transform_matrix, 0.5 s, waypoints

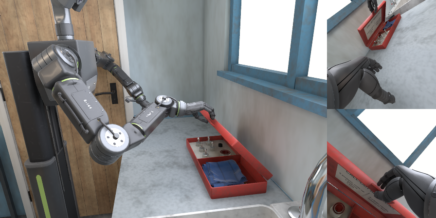R 597 -104 214, 65 0 -76, 76 0 65, 14, tips 12 25 105, 17 52 106, 3 52 106, -10 53 102, -23 54 91. L 359 278 97, 4 -3 -100, -82 57 -5, 72, tips 13 3 104, 17 -82 105, 4 -82 105, -10 -82 102, -24 -82 89. Base. Camera 348 -926 514, 8 96 -28, 99 -9 -5
right matrix: -0.003 0.756 0.654 0.597 1.000 0.003 0.001 -0.104 -0.001 0.654 -0.756 0.214; gripper: 0.014; thumb: 0.012 0.025 0.105; index: 0.017 0.052 0.106; middle: 0.003 0.052 0.106; ring: -0.010 0.053 0.102; little: -0.023 0.054 0.091
left matrix: -0.569 -0.821 0.044 0.359 -0.822 0.568 -0.033 0.278 0.003 -0.055 -0.998 0.097; gripper: 0.072; thumb: 0.013 0.003 0.104; index: 0.017 -0.082 0.105; middle: 0.004 -0.082 0.105; ring: -0.010 -0.082 0.102; little: -0.024 -0.082 0.089
base: 0.000 0.000 0.000

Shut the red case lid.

right matrix: -0.004 0.662 0.750 0.570 1.000 0.005 0.000 -0.104 -0.004 0.750 -0.662 0.186; gripper: 0.013; thumb: 0.013 0.027 0.105; index: 0.017 0.052 0.105
left matrix: -0.568 -0.822 0.047 0.359 -0.823 0.567 -0.032 0.279 0.000 -0.057 -0.998 0.097; thumb: 0.013 0.003 0.105; middle: 0.004 -0.081 0.105; little: -0.023 -0.083 0.089
base: 0.001 0.000 0.000
